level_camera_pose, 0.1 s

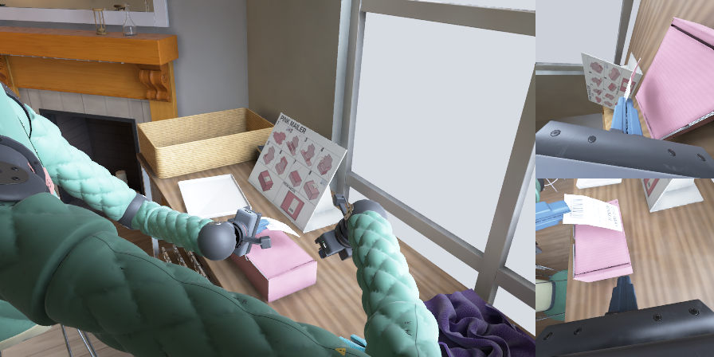R 142 656 895, -31 79 52, 86 0 51, 0. L -12 628 983, 50 31 81, -30 94 -18, 0. Base. Camera 796, 0 45 89, 100 0 0
R535664474469579552586500551000 L497657496550531581470594482000 B500500500

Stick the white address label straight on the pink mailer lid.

R536664474469579553586500551000 L497662490549530582471594483000
